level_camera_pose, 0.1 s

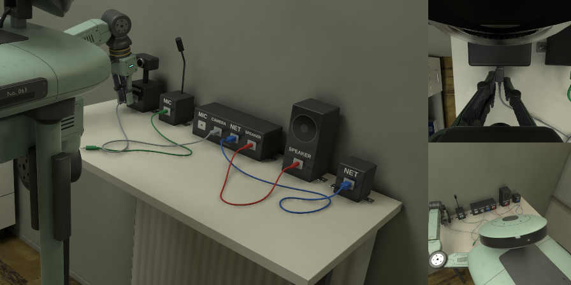R -219 544 1620, 14 98 17, 77 0 -64, 16. Base. Camera 592, 4 38 92, 99 -11 0
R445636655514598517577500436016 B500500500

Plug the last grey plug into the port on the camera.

R446635656514597517577500436009
